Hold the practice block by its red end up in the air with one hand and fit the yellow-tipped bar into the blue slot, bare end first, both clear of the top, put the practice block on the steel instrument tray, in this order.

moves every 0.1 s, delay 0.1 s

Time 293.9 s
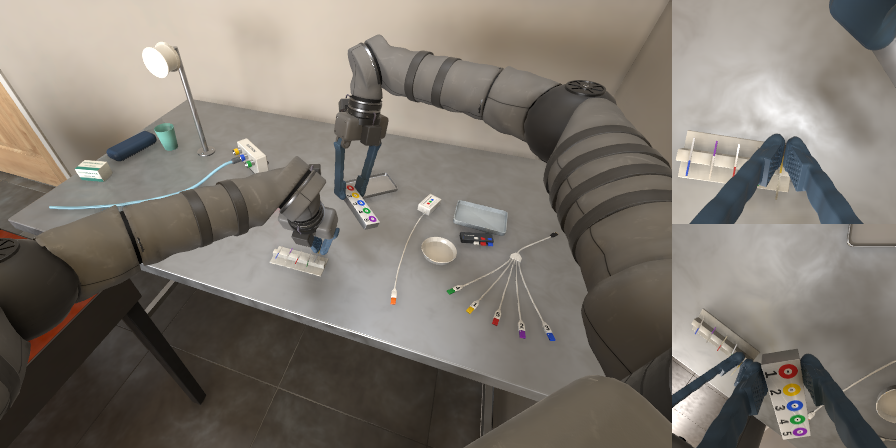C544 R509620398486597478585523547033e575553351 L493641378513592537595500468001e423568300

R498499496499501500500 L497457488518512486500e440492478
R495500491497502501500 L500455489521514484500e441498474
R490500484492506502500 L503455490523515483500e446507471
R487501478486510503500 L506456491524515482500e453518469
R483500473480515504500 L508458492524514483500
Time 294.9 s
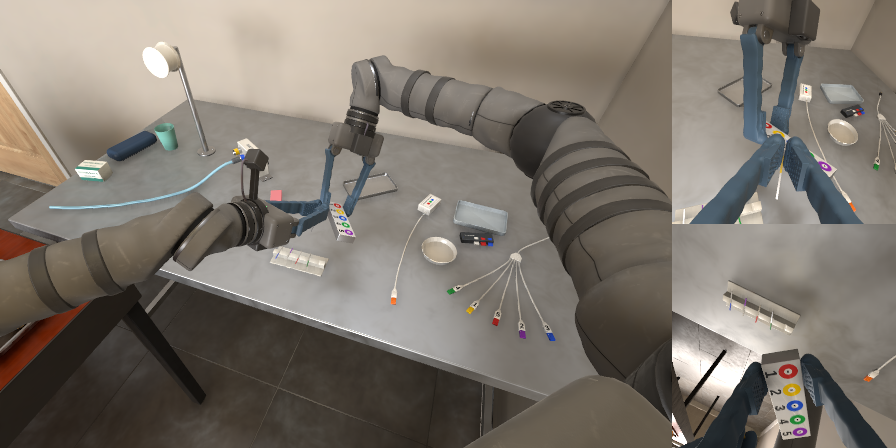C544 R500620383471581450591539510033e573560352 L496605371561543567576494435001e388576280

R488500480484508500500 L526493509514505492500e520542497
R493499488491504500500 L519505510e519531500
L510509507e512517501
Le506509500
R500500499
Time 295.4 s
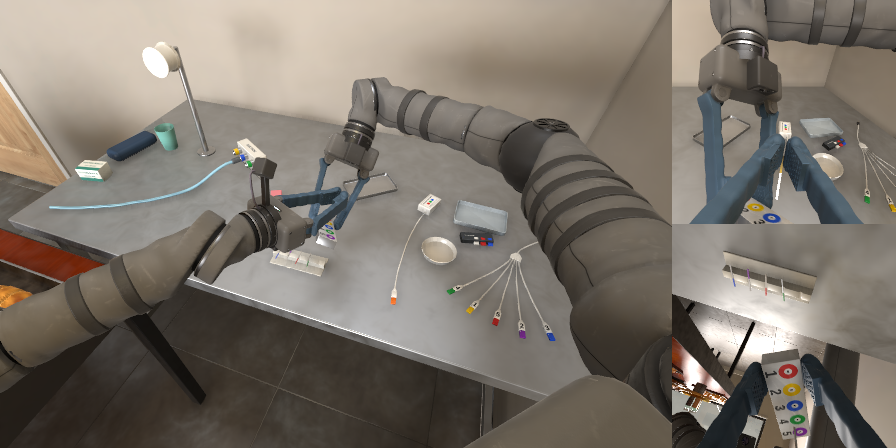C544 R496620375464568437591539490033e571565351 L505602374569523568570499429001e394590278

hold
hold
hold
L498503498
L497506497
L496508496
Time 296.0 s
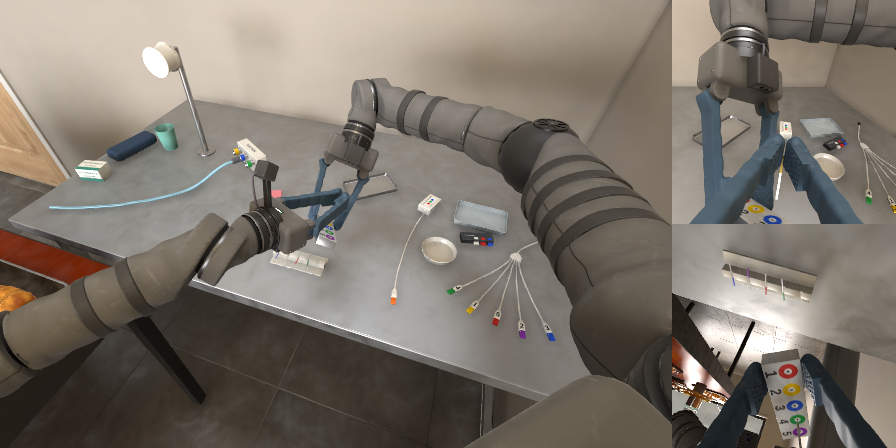C544 R496620375464568437591539490033e571565351 L505602374569523568570499429001e394591278

L496507496
hold
hold
L500501500
hold
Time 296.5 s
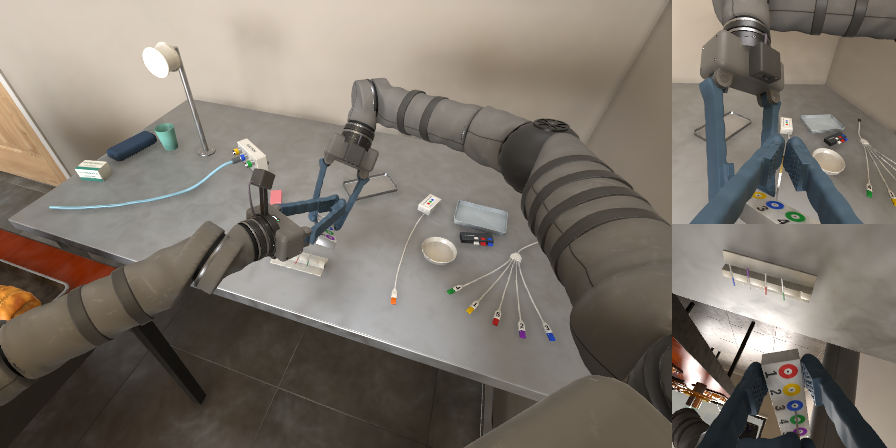C544 R496620375464568437591539490033e571565351 L504605373569523568570499429001e393593276

hold
L499501500
L499502499
L498503499
L499503499
L499502499
hold
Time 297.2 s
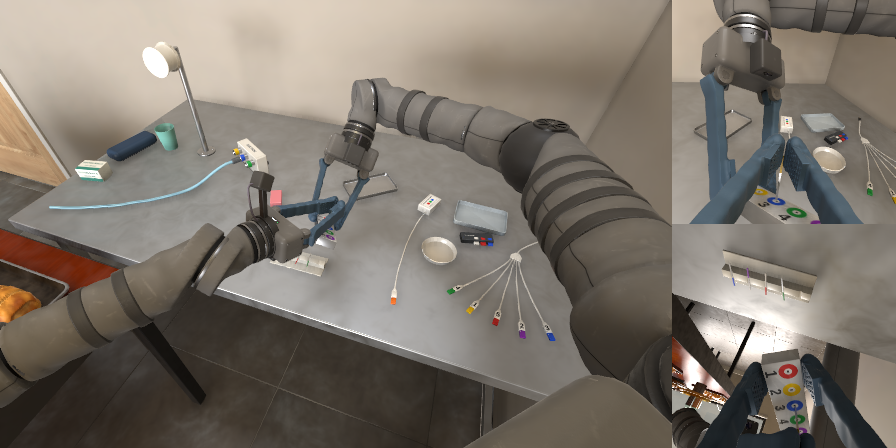C544 R496620375464568437591539490033e571565351 L503606372569523568570499429001e393593276

L499501499
hold
L499502499
hold
hold
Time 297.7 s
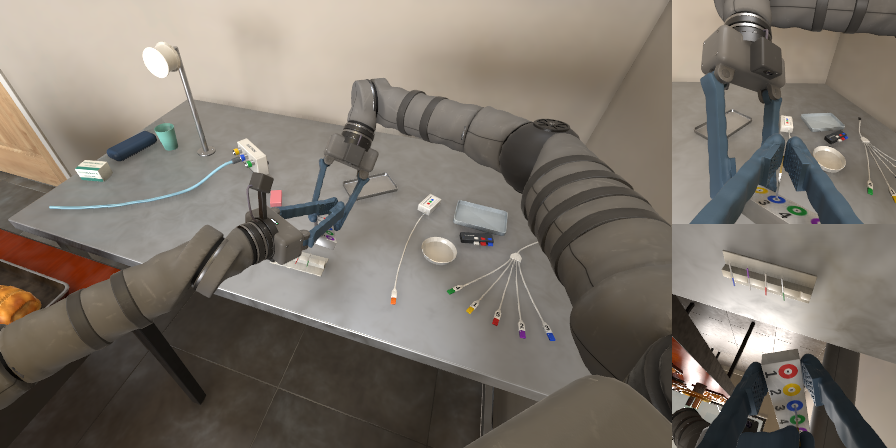C544 R496620375464569437591539490033e571566351 L503606372569523568570499429001e393593276

hold
hold
L500500499
L499501499
L499503498
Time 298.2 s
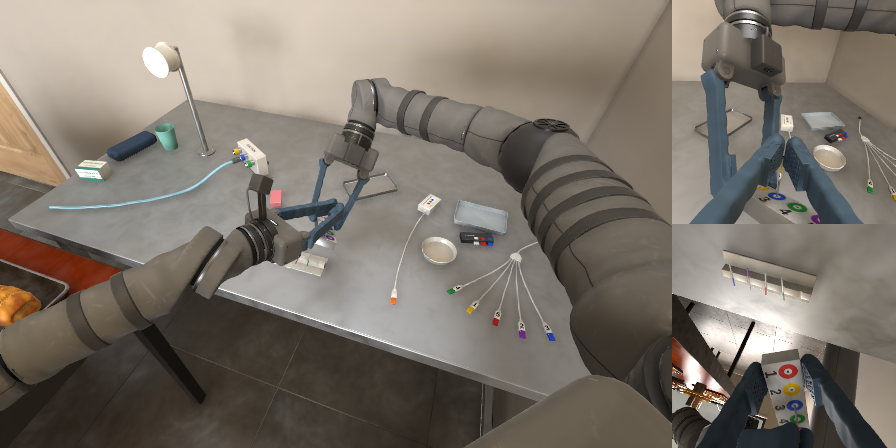C544 R496620375464568437591539490033e571565351 L503607372569523568570499429001e393594275

L498503498
L499503498
L499502499
hold
hold
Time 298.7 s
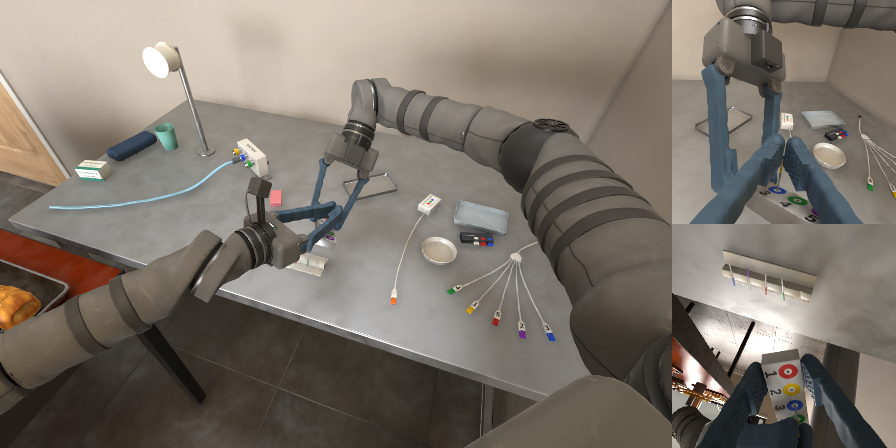C544 R496620375464568437591539490033e571565351 L503608371569523568570499429001e392594274

L500501500500500500505
hold
hold
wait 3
L498495498
L495490495
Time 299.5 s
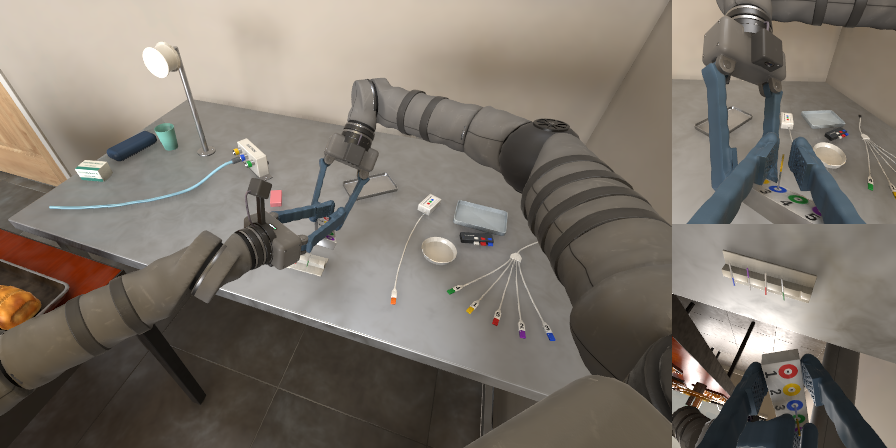C544 R496620375464568437591539490033e571565351 L502608371569523568570499429011e392595274

L491482492
R500500501 L488476489
R501500504502498501500 L486469486
R502500507505496502500 L486467485
R504501514509492504500 L488471487
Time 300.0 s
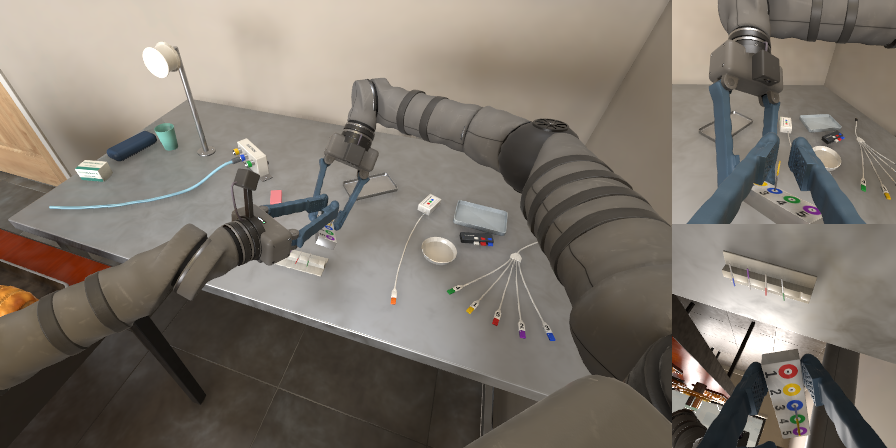C544 R496620375464569437591540491033e571565351 L499600368569523568571499429011e387590273

R506502520514488505500 L491478491
R509504529519483506500 L496487495
R511506535523478506500
R512506539524474506500 L500499499
R513507541525472505500
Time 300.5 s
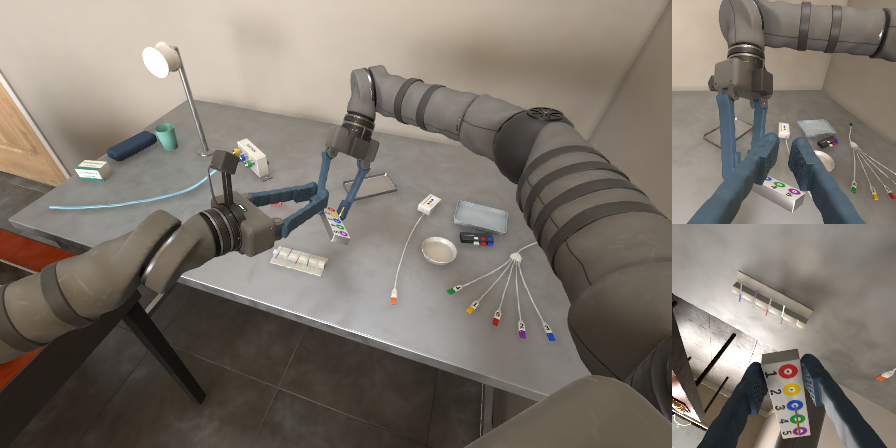C544 R499622385470579446587546518033e567561352 L495592364569523568571499429011e382585271

R513506541524471504500
R513507541524470503500
R513507541522469501500
R513507542522469500500
R513508542521468498500
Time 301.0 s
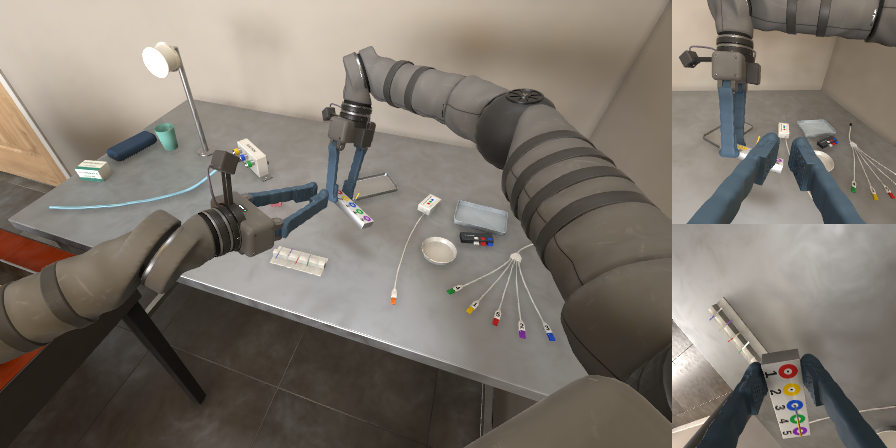C544 R503624400482592464569538562033e560556353 L495592364569523568570499429011e382585271

R513509542520468497500
R512509541519467495500
R513510540518467493500
R513510540517467492500
R513512540516467490500
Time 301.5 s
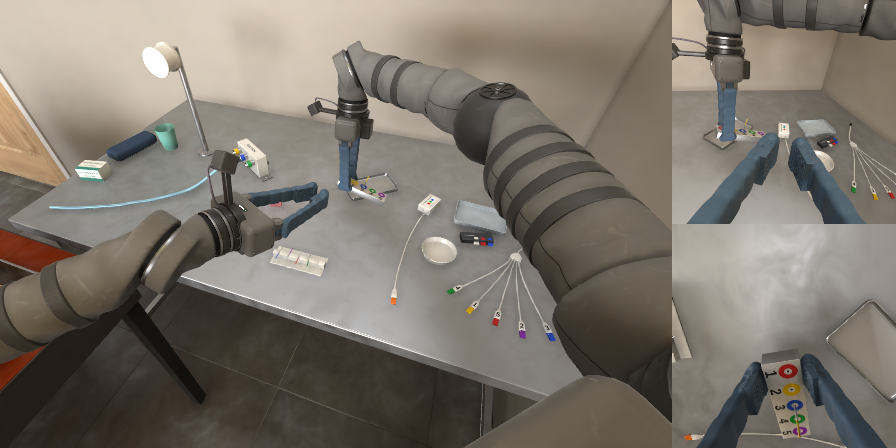C544 R509628418497599488531513594033e552555354 L495592364569523568570499429011e382585271

R512514540514466489500
R511516538514467487500
R509517533512470487500
R508518527510474488500
R505517518507480490500
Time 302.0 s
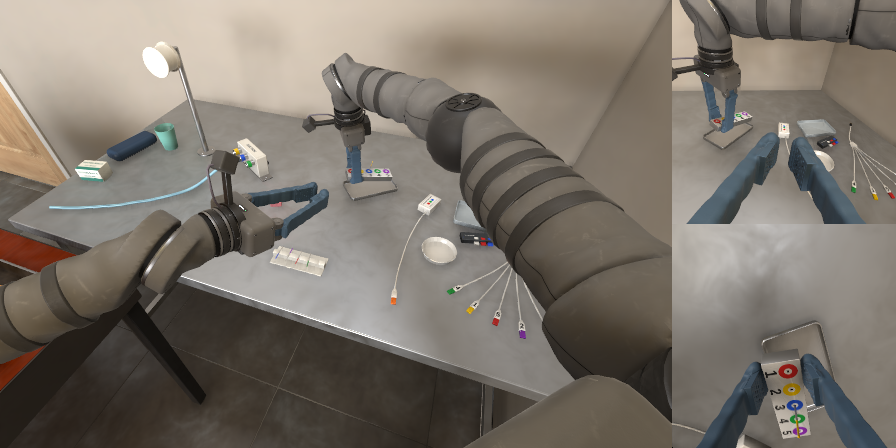C544 R514634434512599511482491598033e543558353 L495592364569523568570499429011e382585271

R503514511505486493500
R501509504503492496500
hold
hold
hold
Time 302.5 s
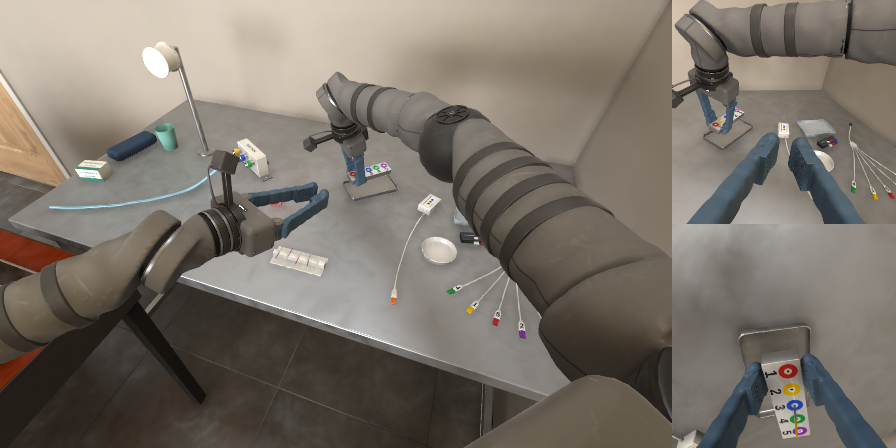C544 R516640440519595524458486589033e542561352 L495592364569523568570499429011e382585271

R501503500501502500500
R502507500501503499500
R503513500501504499500
R502516500501505499500
R502516500
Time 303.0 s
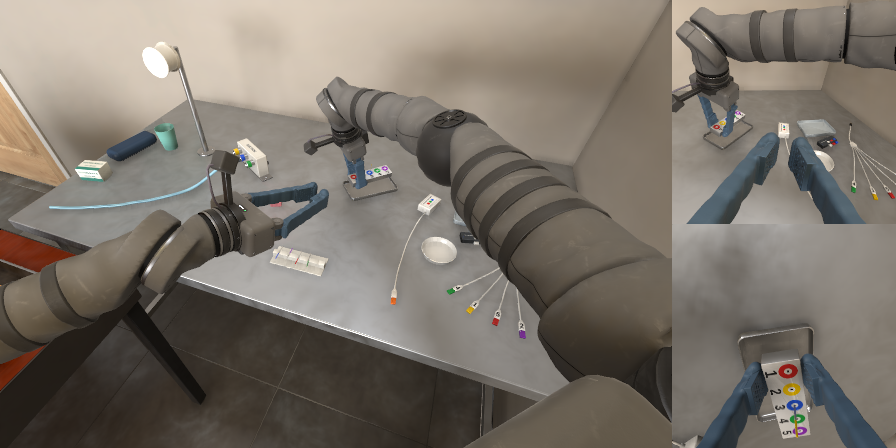C544 R517643440520595524460486591033e541563352 L495592364569523568570499429011e382585271

R501514500
R500510501
R500508500
hold
R500503500
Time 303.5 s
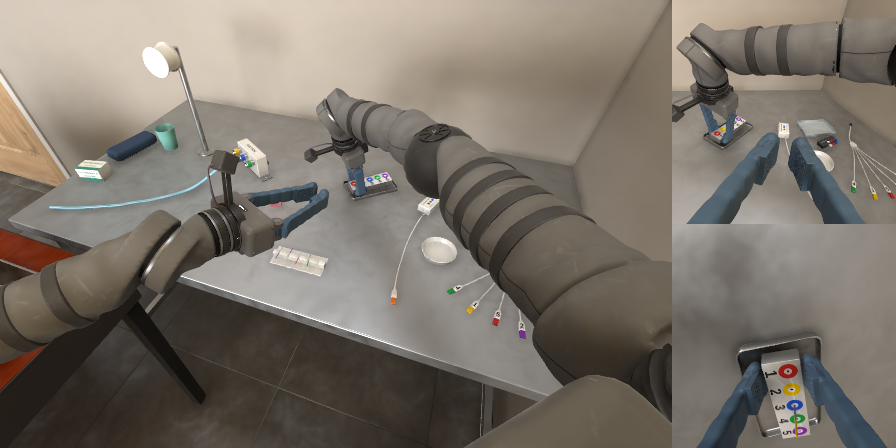C544 R517648440521595524463485592033e538567351 L495592364569523568570499429011e382585271

hold
hold
hold
R500501500500500500510
R500501500500500500508
hold
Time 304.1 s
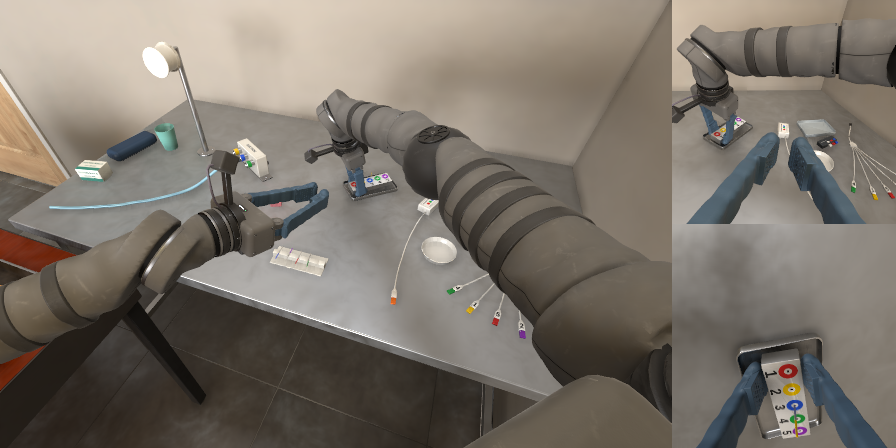C544 R517648440521595524463485592034e537567351 L495592364569523568570499429011e382585271

hold
hold
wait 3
R500497500
R500491500
R500479500
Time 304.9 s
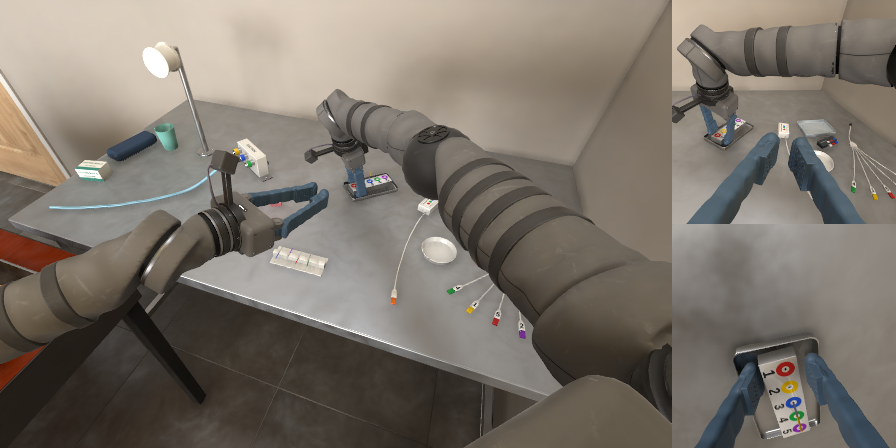C544 R517648440521595524463485592041e537567351 L495592364569523568570499429011e382585271

R501467499500500500529
R502453496
R502444493
R503447490
R502458490
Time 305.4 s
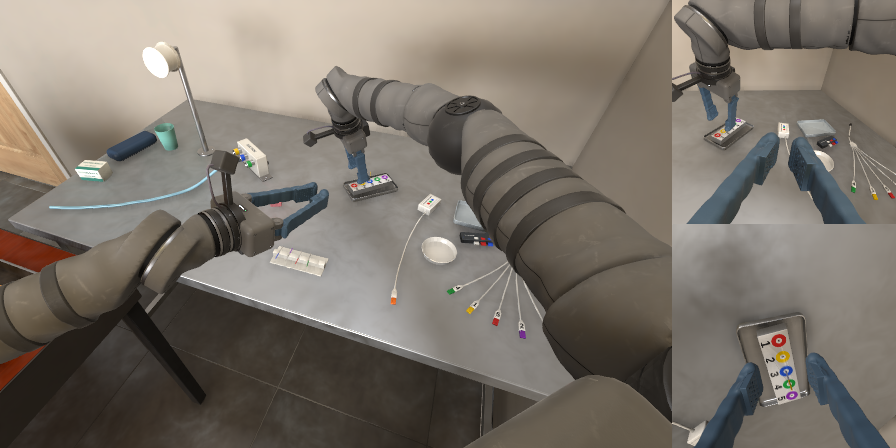C544 R517636440521595524463485592044e546556353 L495592364569523568570499429011e382585271

R502476493
R501489496
hold
hold
hold
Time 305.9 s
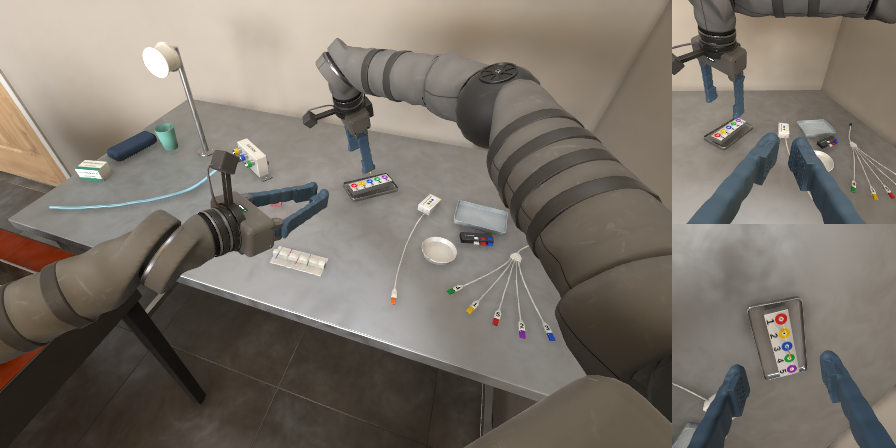C544 R518623437521595524463485592070e552549353 L495592364569523568570499429011e382585271

hold
hold
hold
hold
hold
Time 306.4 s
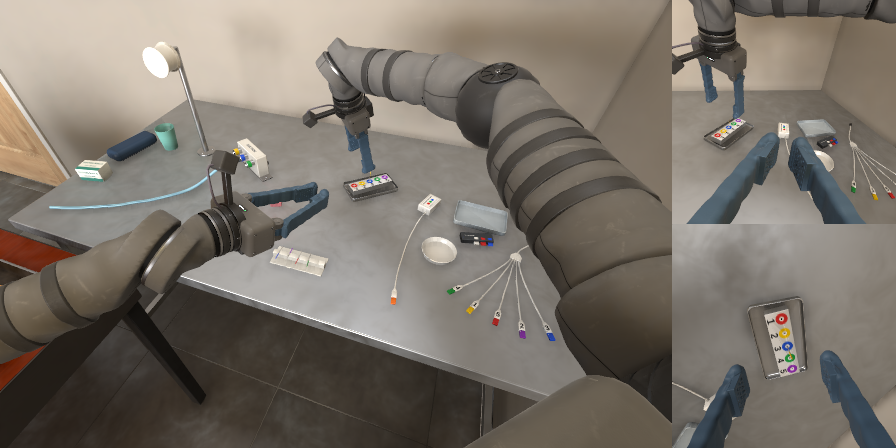C544 R518623437521595524463485592070e552549353 L495592364569523568570499429011e382585271

hold
hold
hold
hold
hold
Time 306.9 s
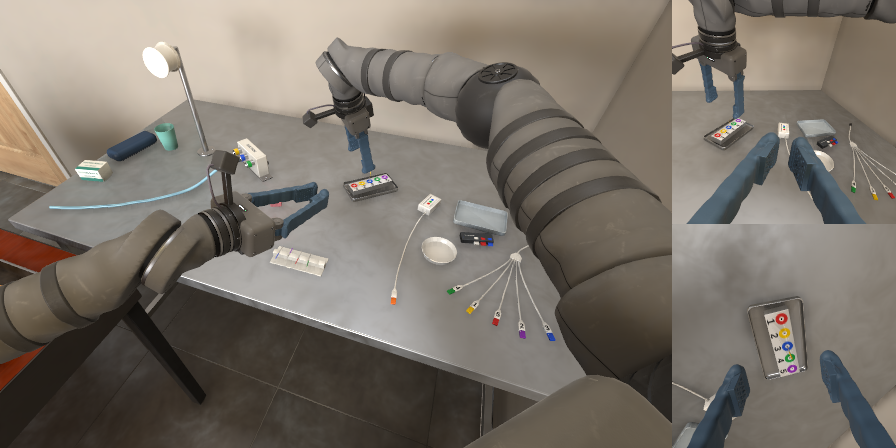C544 R518623437521595524463485592070e552549353 L495592364569523568570499429011e382585271

done
